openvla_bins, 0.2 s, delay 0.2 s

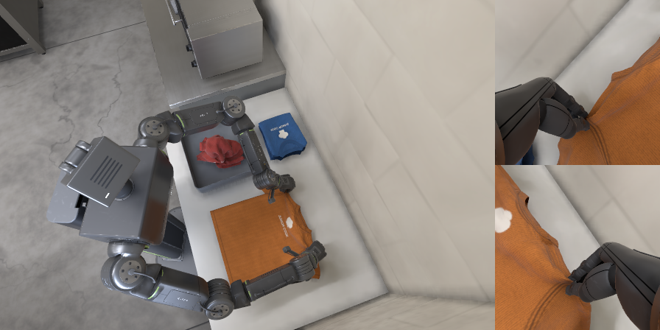R 257 342 1099, 6 40 92, 76 -62 22, 0, tips 13 30 105, 18 43 106, 3 43 106, -11 40 103, -23 40 92. L 172 111 1203, 5 39 92, -97 24 -4, 0, tips 13 -30 105, 18 -42 105, 3 -42 106, -11 -38 103, -23 -40 92. Base. Camera 1208, -5 -40 -92

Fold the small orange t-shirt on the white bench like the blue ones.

127 126 123 128 128 128 0 128 128 128 128 128 128 128 128 128 128 128 128 128 128 128 128 126 123 128 128 128 0 128 128 128 128 128 128 128 128 128 128 128 128 128 128 128 128 128 128
